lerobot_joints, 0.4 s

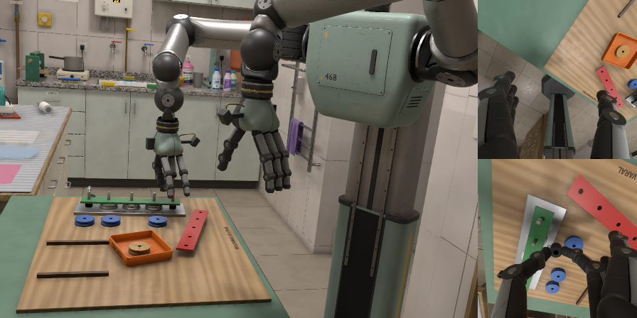R joints 94 67 -113 117 -72 -8 58, 423 -354 105, 0 0 -100, 17 99 0, 13, tips 0 -18 145, 23 85 142, 0 13 146, -23 80 144. L joints 117 15 -118 95 -67 24 -102, 541 63 262, 0 0 -100, 0 -100 0, 126, tips 0 76 145, 23 -74 147, 0 -74 147, -23 -74 147. Torso joints 875. Base. Camera 1247 709 527, -70 -67 -24, -71 70 9
{"right_j1.pos": 94.1, "right_j2.pos": 66.9, "right_j3.pos": -113.3, "right_j4.pos": 116.7, "right_j5.pos": -71.8, "right_j6.pos": -7.5, "right_j7.pos": 58.1, "right_grip.pos": 10, "right_thumb_x.pos": 0.0, "right_thumb_y.pos": -18.4, "right_thumb_z.pos": 144.6, "right_index_x.pos": 23.0, "right_index_y.pos": 84.9, "right_index_z.pos": 142.0, "right_middle_x.pos": 0.0, "right_middle_y.pos": 12.5, "right_middle_z.pos": 146.3, "right_ring_x.pos": -23.0, "right_ring_y.pos": 80.4, "right_ring_z.pos": 143.6, "left_j1.pos": 117.1, "left_j2.pos": 14.7, "left_j3.pos": -117.9, "left_j4.pos": 94.7, "left_j5.pos": -67.5, "left_j6.pos": 24.4, "left_j7.pos": -101.5, "left_grip.pos": 100, "left_thumb_x.pos": 0.0, "left_thumb_y.pos": 75.7, "left_thumb_z.pos": 144.9, "left_index_x.pos": 23.0, "left_index_y.pos": -74.1, "left_index_z.pos": 146.5, "left_middle_x.pos": 0.0, "left_middle_y.pos": -74.1, "left_middle_z.pos": 146.5, "left_ring_x.pos": -23.0, "left_ring_y.pos": -74.1, "left_ring_z.pos": 146.5, "t1.pos": 874.6, "forward.pos": 0.0, "left.pos": 0.0, "turn_left.pos": 0.0}

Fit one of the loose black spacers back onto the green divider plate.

{"right_j1.pos": 91.6, "right_j2.pos": 75.2, "right_j3.pos": -112.5, "right_j4.pos": 123.3, "right_j5.pos": -72.3, "right_j6.pos": -10.9, "right_j7.pos": 80.2, "right_grip.pos": 0, "right_thumb_x.pos": 0.0, "right_thumb_y.pos": -7.7, "right_thumb_z.pos": 140.7, "right_index_x.pos": 23.0, "right_index_y.pos": 80.9, "right_index_z.pos": 144.0, "right_middle_x.pos": 0.0, "right_middle_y.pos": -3.4, "right_middle_z.pos": 139.4, "right_ring_x.pos": -23.0, "right_ring_y.pos": 77.4, "right_ring_z.pos": 145.2, "left_j1.pos": 117.1, "left_j2.pos": 14.6, "left_j3.pos": -118.0, "left_j4.pos": 94.5, "left_j5.pos": -67.4, "left_j6.pos": 24.4, "left_j7.pos": -101.7, "left_grip.pos": 100, "left_thumb_x.pos": 0.0, "left_thumb_y.pos": 75.8, "left_thumb_z.pos": 144.9, "left_index_x.pos": 23.0, "left_index_y.pos": -74.1, "left_index_z.pos": 146.5, "left_middle_x.pos": 0.0, "left_middle_y.pos": -74.1, "left_middle_z.pos": 146.5, "left_ring_x.pos": -23.0, "left_ring_y.pos": -74.1, "left_ring_z.pos": 146.5, "t1.pos": 874.7, "forward.pos": 0.0, "left.pos": 0.1, "turn_left.pos": 0.0}
